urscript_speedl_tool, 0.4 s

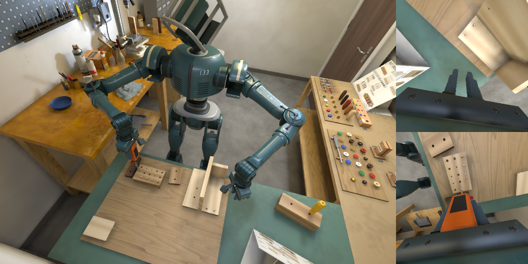R -271 757 542, 0 100 0, -25 0 -97, 42. L 211 827 380, 0 100 1, -26 -1 97, 20. Base. Camera 978, 4 74 67, 100 -5 0

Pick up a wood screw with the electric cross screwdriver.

speedl(in_tool([0.002, -0.004, 0.022, -0.01, -0.02, 0.00]), a=5) # right
rq_move(181) # right
speedl(in_tool([0.000, 0.000, 0.000, 0.00, 0.00, 0.00]), a=5) # left
rq_move(208) # left
set_base([0.000, 0.000, 0.000])
